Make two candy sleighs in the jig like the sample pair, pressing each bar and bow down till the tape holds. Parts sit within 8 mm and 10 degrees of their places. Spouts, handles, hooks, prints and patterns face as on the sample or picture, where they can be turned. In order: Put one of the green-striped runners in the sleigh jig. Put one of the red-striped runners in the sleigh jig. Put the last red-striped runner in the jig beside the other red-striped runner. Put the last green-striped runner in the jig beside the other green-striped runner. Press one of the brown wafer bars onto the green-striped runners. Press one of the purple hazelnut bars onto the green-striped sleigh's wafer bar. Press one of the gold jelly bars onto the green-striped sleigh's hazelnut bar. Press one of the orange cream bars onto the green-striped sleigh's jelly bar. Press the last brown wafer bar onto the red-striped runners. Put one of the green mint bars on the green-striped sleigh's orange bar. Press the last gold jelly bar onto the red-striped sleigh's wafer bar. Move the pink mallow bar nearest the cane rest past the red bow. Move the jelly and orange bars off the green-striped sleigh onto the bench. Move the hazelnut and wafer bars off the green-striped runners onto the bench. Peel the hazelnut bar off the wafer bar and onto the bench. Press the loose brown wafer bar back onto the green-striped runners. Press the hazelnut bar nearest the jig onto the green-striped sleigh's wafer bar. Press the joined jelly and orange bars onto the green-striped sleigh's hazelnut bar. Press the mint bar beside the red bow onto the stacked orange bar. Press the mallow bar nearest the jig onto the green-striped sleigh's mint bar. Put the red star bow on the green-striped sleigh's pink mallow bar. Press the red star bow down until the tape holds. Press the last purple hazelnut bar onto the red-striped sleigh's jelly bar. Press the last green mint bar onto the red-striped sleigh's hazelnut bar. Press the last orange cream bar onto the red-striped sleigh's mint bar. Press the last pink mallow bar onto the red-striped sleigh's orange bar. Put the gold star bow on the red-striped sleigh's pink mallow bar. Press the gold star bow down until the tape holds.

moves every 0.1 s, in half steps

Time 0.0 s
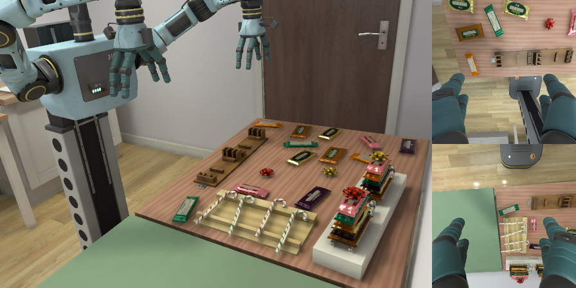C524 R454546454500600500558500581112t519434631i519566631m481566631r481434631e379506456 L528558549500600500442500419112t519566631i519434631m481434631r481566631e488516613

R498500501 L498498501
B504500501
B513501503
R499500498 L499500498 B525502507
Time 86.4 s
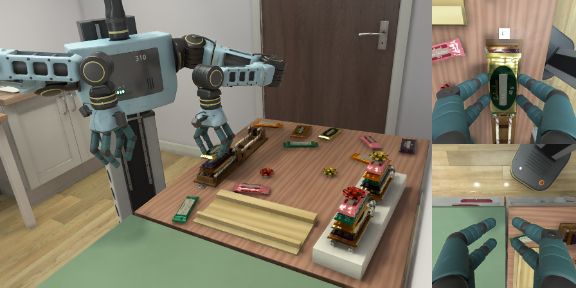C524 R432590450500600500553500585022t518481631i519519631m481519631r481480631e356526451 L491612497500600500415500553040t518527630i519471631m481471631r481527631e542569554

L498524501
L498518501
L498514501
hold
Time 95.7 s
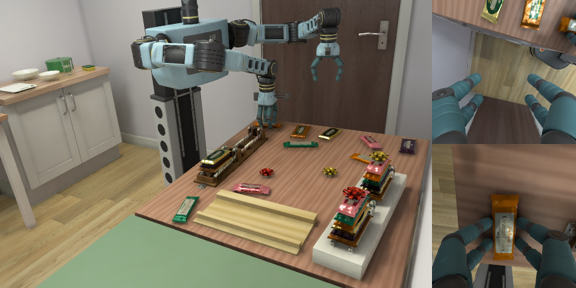C524 R543629588500600500459500409034t518476631i519526631m481524631r481474631e492550536 L603590598500600499404500529067t518542631i519459631m481458631r481542631e588557670

Rt500499500i500494500m500501500r500506500 L475522476500454500500
Rt500502500i500495499m500496499r500505499 L463534462500426500500
Rt500506498i500490497m500490497r500510497 L457542457500406500500
Rt500510497i500486495m500485495r500514495 L455544454500394500500
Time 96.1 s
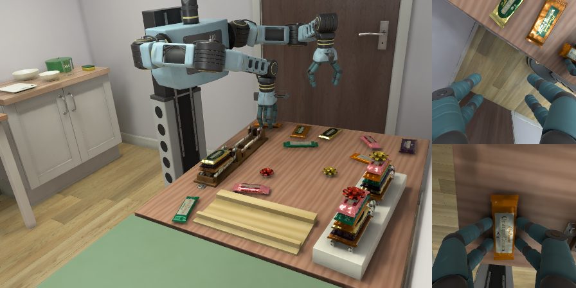C524 R543629588500600500459500409032t518477631i519525631m481524631r481476631e492550536 L599595593500600500400500494067t518542631i519459631m481458631r481542631e588560666

Ri500487496m500486496 L456542455500388500500
R496498501t500508498r500513496 L457540457500386500500
R496488501 L458540459500386500500
R496462498500498500500 L459538460500386500500
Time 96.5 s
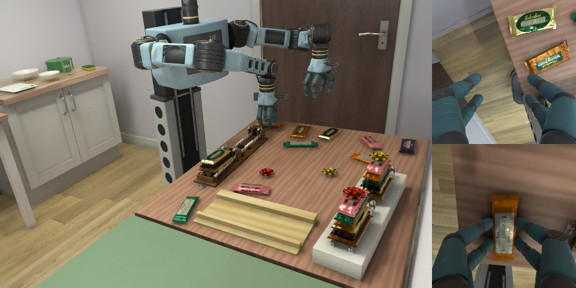C524 R543629588500600500459500409030t518478630i519524631m481523631r481477631e492550536 L592602586500600500424500435067t518542631i519459631m481458631r481542631e588564660

R493434493500494500500 L461536462499384498500
R480412468500482500500 L461536462497384500500
R464404439500468500500 L461536462497386500500
R447416408500456500500 L459538460498386501500
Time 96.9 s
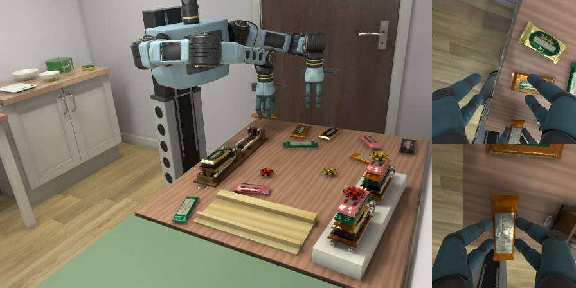C524 R541616584500600500467500406030t518478631i519524631m481523631r481477631e487543531 L586609580500600500480500402067t518542631i519459631m481458631r481542631e587568655

R436436386500448500500 L459538460500386500500
R427460373500444500500 L458540459500384500500
R423478368498440501500 L458540459500386500500
R423486368498438501500 L457546457500386500500
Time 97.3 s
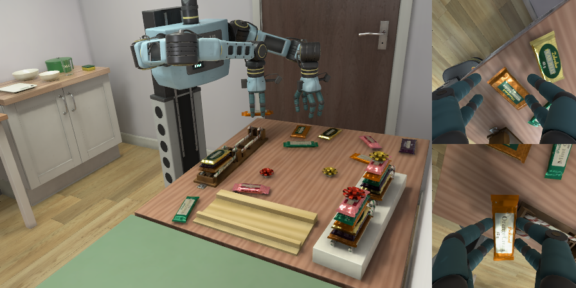C524 R530608564501600500498500400030t518478631i519524631m481523631r481477631e470539517 L579615573500600500545500411067t518542631i519459631m481458631r481542631e585574648

R424490365498436501500 L456548455500388500500
R424492365498434501500e374500454 L459546460500404500500
R424492365500432503500 L467538467499424498500
R422492366500432503500 L479524481499454498500
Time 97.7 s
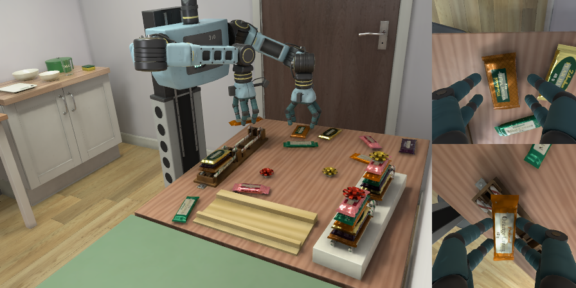C524 R517606542501600500534500406030t518478631i519524631m481523631r481477631e449539508 L573623566500600500586500449067t518542631i519459631m481458631r481542631e581579641

R423492368498434501500
R422494366498438501500 L494504499
R424494365498440501500
R424498365498444501500
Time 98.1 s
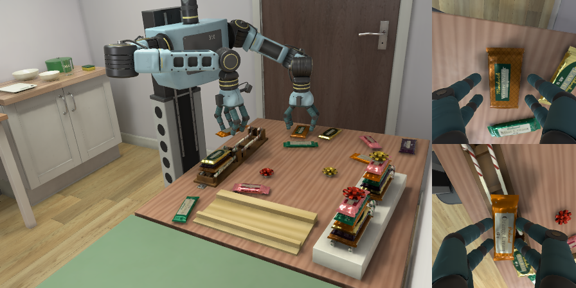C524 R505605520501600501566500425030t518478631i519524631m481523631r481477631e429542507 L571625565500600500591500458067t518542631i519459631m481458631r481542631e580581640

R424502370497448502500
R436508389497458502500
R449512414498468501500e460504509
R467512447498482501500
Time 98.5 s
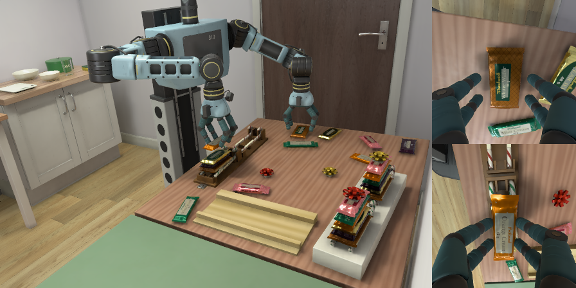C524 R493606500501600500583500444030t518478631i519524631m481523631r481477631e417544509 L571625564500600500591500458067t518542631i519459631m481458631r481542631e580581640

R484506474
hold
hold
hold
hold
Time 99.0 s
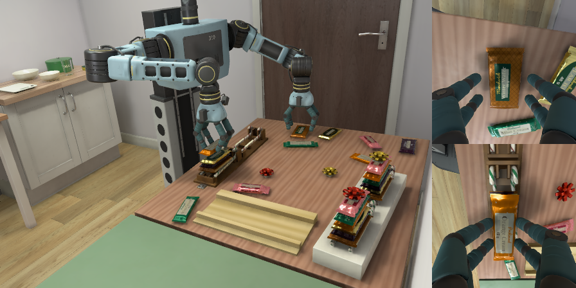C524 R492607497500600500585500447030t518478631i519524631m481523631r481477631e416544509 L571625565500600500591500458067t518542631i519459631m481458631r481542631e580581640

hold
R501498504 L502500503
hold
hold
R501498504
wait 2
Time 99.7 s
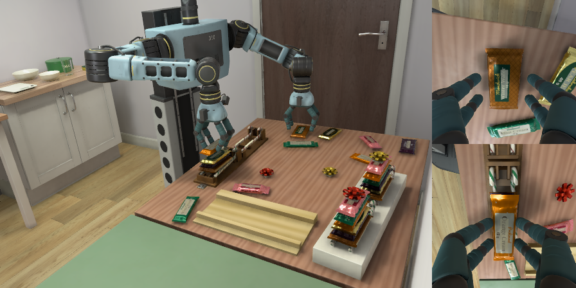C524 R492607497500600500585500447030t518478631i519524631m481523631r481477631e416544509 L571625565500600500591500458067t518542631i519459631m481458631r481542631e581581640

hold
R498514501500496500500
R496526501500494500500
R496530501
R496524501
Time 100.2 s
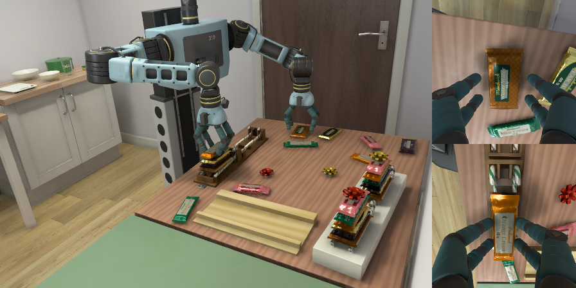C524 R491610497500600500586500449030t518478631i519524631m481523631r481477631e416545509 L571625565500600500591500458067t518542631i519459631m481458631r481542631e581581640

R498518501
R500514503
hold
hold
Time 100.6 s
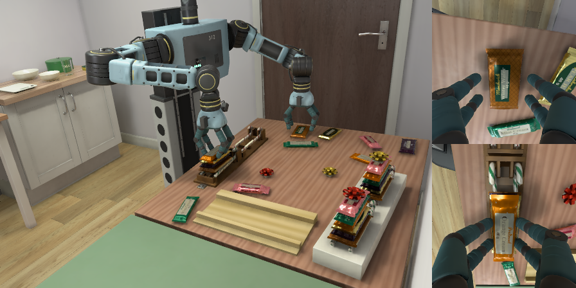C524 R491612497500600500586499449030t518477631i519524631m481523631r481477631e416545509 L571625565500600500591500458067t518542631i519459631m481458631r481542631e581581640

hold
Rt500506499i500491498m500490498r500509498 L500518500t500494500i500505500m500505500r500495500
R498504501t500502499i500497499m500497499r500503499 L500534500
Rt500499500i500501500m500501500r500499500 L500534500m500505500
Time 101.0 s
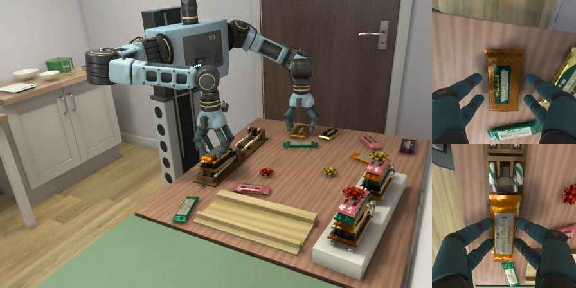C524 R491612497501600500586499449031t518477631i519524631m481523631r481476631e416545509 L571627565500600500591500458061t518538631i519461631m481461631r481539631e580582640

R498500501t500497500i500503500m500503500r500497500 Lt500495500i500505500m500505500r500495500
R500494503t500495500i500505500m500505500r500495500 L501506502500500500500t500495500i500505500m500505500r500495500
R500486500t500492500i500508500m500508500r500492500 Lt500495500
R496472491500508500500i500506500r500494500 L501506502t500495500i500505500m500505500r500495500
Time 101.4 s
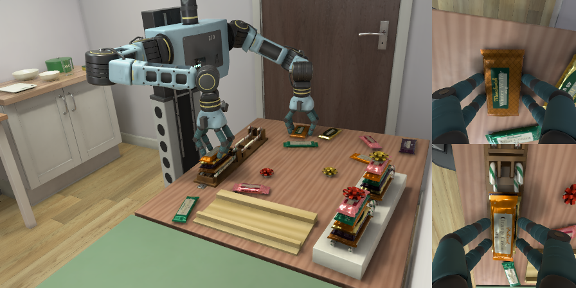C524 R491612497500600500586500449040t518472631i519529631m481528631r481472631e416545509 L571629565500600500591500458053t518533631i519463631m481464631r481537631e580582640

R490460475500522500500i500503500m500504500 Lt500500501i500505500m500505500r500495500
R479462453500554500500r500499500 Lt500501500i500501500r500495500
R471470435501582502500 Lt500501500m500501500r500495500
R468482424501602502500 Lm500499500r500495500
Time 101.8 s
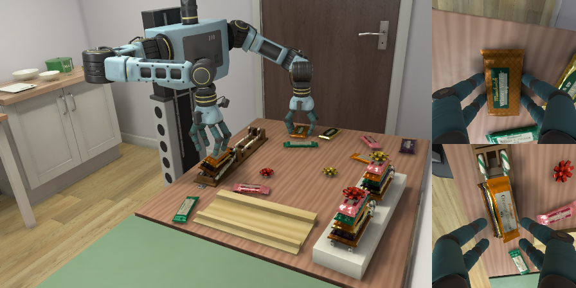C524 R488606491500600500571500430047t518468631i519532631m481531631r481468631e414545510 L571629565500600500591500458053t518533631i519464631m481465631r481534631e580582640

R468488424500610500500 Lt500498500i500502500m500502500r500498500
R469490429498612501500e498494501 L500502503t500495499i500508499m500508499r500493499
R468492432498614501500 L500492503t500492499i500514498m500514498r500488498
R471494435498614501500 L498466501500506500500t500491499i500515498m500516498r500486498
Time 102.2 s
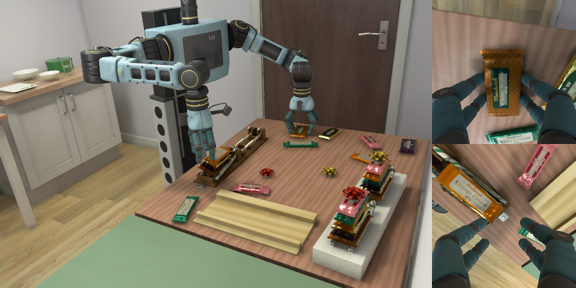C524 R483605478500600501515501401048t518468631i519532631m481531631r481468631e413544510 L571629565500600500591500458051t519532631i519465631m481466631r481533631e580582640

R470496438498614501500 L494438499500518500500t500491499m500514498
R470500440498614501500 L480418492500550500500m500513498
R470506440498614501500 L461416483500580500500r500486497e514442465
R473518441498612501500 L445430475500604500500e510442456
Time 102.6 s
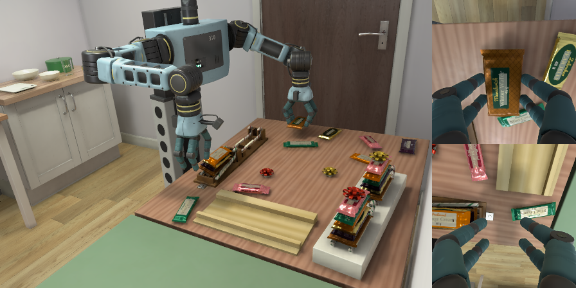C524 R478605467500600501451501413048t518468631i519532631m481531631r481468631e414545510 L569618563500600500579500438050t519531631i519465631m481466631r481532631e582577637

R474528443498612501500 L435446468500612500500e506438449
R475538447498612501500 L432464467501616502500e497450448
R478548452497614500500 L431474465500616500500
R482562461497614500500 L431482468500616500500
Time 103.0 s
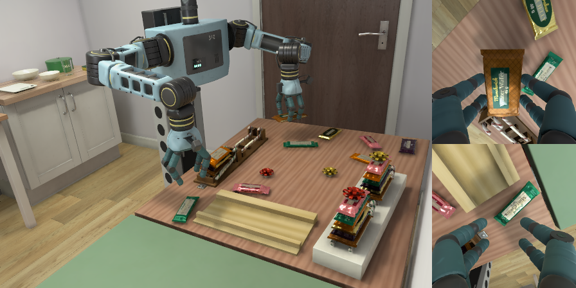C524 R474611458500600501408500461048t518468631i519532631m481531631r481468631e417546509 L558610557500600500524500403050t518531631i519465631m481466631r481532631e582568629

R485570469497610500500 L431488468498616501500
R490570480498594501500 L434490469500616503500
R494560487498574501500 L434494469500616503500
R497538495498544501500 L434494469500616500500
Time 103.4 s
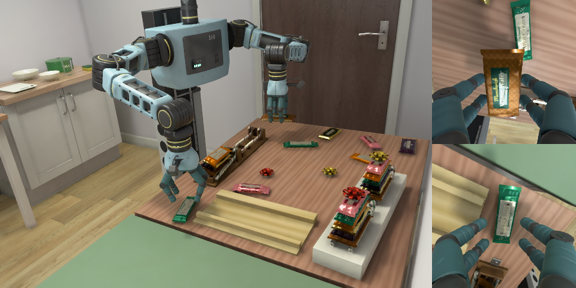C524 R471622453500600501401500517048t518468631i519532631m481531631r481468631e421550508 L546609552500600500458500409050t518531631i519465631m481466631r481532631e578565621

R497518500497522500500 L434496469500616500500
L432498467498616501500
L432500467498616501500
R501498504 L428502465498618501500
